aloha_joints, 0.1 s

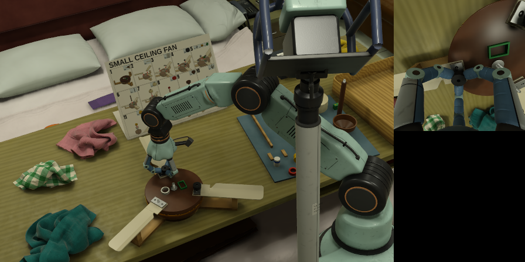R joints -38 45 72 -6 56 -93, 466 381 78, 0 0 -100, -70 71 0, 20, tips 0 -20 132, 15 8 131, -15 8 132. Torso joints 266. Base. Camera -707 728 1290, 70 -28 -65, -42 -91 -6
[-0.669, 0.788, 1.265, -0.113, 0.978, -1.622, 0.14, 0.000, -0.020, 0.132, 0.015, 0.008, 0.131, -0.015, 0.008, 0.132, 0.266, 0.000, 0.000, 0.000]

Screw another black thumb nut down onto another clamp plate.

[-0.668, 0.792, 1.259, -0.113, 0.981, -1.137, 0.04, 0.000, -0.013, 0.128, 0.007, 0.003, 0.126, -0.008, 0.004, 0.127, 0.265, 0.000, 0.000, 0.000]
